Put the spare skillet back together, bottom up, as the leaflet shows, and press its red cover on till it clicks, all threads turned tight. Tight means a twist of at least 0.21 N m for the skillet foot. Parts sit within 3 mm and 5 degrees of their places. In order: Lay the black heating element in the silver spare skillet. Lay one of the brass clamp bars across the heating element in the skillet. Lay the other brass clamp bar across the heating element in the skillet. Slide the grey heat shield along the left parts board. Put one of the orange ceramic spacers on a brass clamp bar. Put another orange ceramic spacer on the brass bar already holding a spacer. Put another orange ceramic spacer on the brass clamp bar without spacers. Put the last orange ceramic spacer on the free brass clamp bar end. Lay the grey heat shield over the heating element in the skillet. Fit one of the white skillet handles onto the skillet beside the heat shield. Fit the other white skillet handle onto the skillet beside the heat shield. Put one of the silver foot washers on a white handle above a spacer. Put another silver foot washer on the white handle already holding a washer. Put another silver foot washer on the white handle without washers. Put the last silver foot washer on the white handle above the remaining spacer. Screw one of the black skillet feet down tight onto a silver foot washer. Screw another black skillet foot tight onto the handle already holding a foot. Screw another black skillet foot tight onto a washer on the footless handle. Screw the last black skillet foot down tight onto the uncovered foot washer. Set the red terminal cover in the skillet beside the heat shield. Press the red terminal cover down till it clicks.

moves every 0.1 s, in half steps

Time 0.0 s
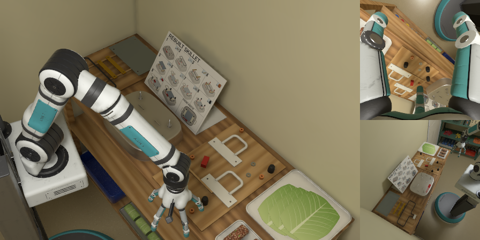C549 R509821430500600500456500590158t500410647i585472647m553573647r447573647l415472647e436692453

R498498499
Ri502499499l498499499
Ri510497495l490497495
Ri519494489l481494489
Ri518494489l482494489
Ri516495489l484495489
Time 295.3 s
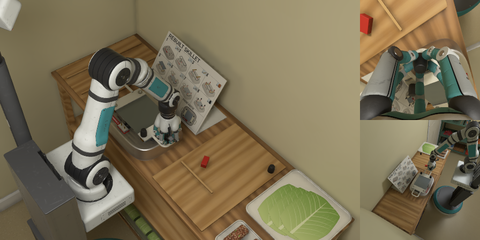C549 R500852535501600500426500567024t500481646i519494646m512517646r488516647l482494646e460713481

R452466592500430500500
R452470592500428500500
R451474590502428501500
R452478588502426501500
R453482586502426501500
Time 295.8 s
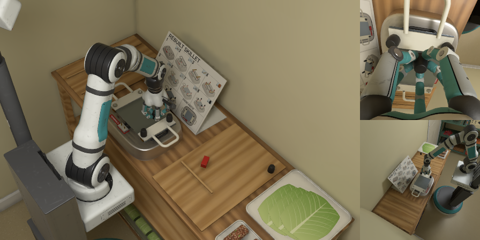C549 R487845562501600500400501503023t500481646i519494646m512517646r488516647l482494646e455715490

R452484588502426501500
R451484590500428500500
R449486593500428500500
R447490596502430501500
R446494598502436501500
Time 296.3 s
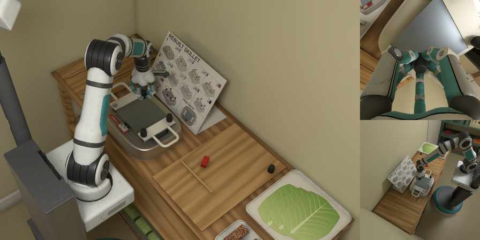C549 R474842586501600500418500443023t500481646i519494646m512517646r488516647l482494646e452723504

R447498596502442501500
R452512583502456501500t500517490i478507486m486481486l519506488
R464528564502470501500
R481542535502484501500
R495544509
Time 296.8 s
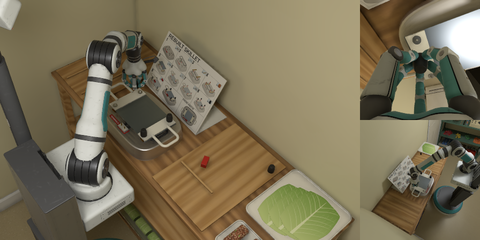C549 R463849607500600500444500417023t500481646i519494646m512517646r488516647l482494646e449735519

R500526496
hold
hold
Rl518506489
R503500499
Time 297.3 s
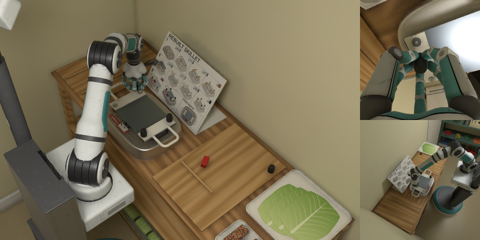C549 R463852607500600500444500417023t500481646i519494646m512517646r488516647l482494646e449736520

R509504505
R516510512
R520514514
R517514510
R510510506
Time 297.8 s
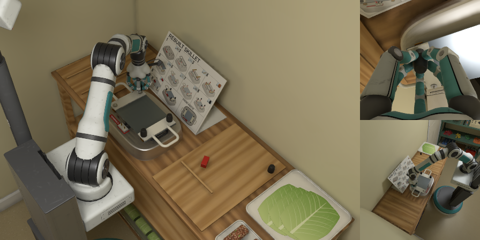C549 R468856610500600500444500417023t500481646i519494646m512517646r488516647l482494646e451741523

R505510503
R503508499
R499508497
R499508497
R499506497501508498500t499518490i478506487m485481486r516482486l518506490
